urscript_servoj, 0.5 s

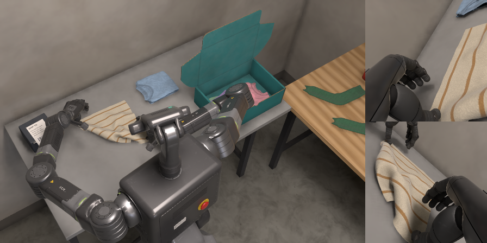R joints 56 61 -93 136 -9 -73 92, 403 -186 28, 38 3 -93, 92 6 38, 50, tips 15 14 125, 21 79 125, 4 79 125, -12 79 122, -27 81 109. L joints 75 14 -89 55 107 -26 -35, 642 -40 25, 18 -27 -95, -53 79 -32, 50, tips 15 -14 124, 21 -79 125, 4 -79 125, -12 -80 121, -28 -81 109. Torso joints 285. Base. Camera -494 440 1560, 43 -42 -80, -66 -75 3
servoj([0.9765, 1.0599, -1.6294, 2.3766, -0.1633, -1.2676, 1.6129]) # right
rq_move(122) # right
set_thumb([0.015, 0.014, 0.125]) # right
set_index([0.021, 0.079, 0.125]) # right
set_middle([0.004, 0.079, 0.125]) # right
set_ring([-0.012, 0.079, 0.122]) # right
set_little([-0.027, 0.081, 0.109]) # right
servoj([1.3076, 0.2497, -1.5480, 0.9548, 1.8648, -0.4455, -0.6129]) # left
rq_move(122) # left
set_thumb([0.015, -0.014, 0.124]) # left
set_index([0.021, -0.079, 0.125]) # left
set_middle([0.004, -0.079, 0.125]) # left
set_ring([-0.012, -0.080, 0.121]) # left
set_little([-0.028, -0.081, 0.109]) # left
set_torso([0.285])
set_base([0.000, 0.000, 0.0000])

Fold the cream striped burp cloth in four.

servoj([0.9655, 1.0674, -1.6371, 2.3801, -0.1787, -1.2651, 1.6125]) # right
rq_move(101) # right
set_thumb([0.014, 0.007, 0.125]) # right
set_ring([-0.012, 0.080, 0.122]) # right
set_little([-0.027, 0.082, 0.109]) # right
servoj([1.3091, 0.2669, -1.5468, 0.9731, 1.8609, -0.4483, -0.6087]) # left
rq_move(87) # left
set_thumb([0.015, -0.003, 0.124]) # left
set_index([0.021, -0.085, 0.125]) # left
set_middle([0.004, -0.085, 0.125]) # left
set_ring([-0.012, -0.086, 0.121]) # left
set_little([-0.028, -0.087, 0.109]) # left
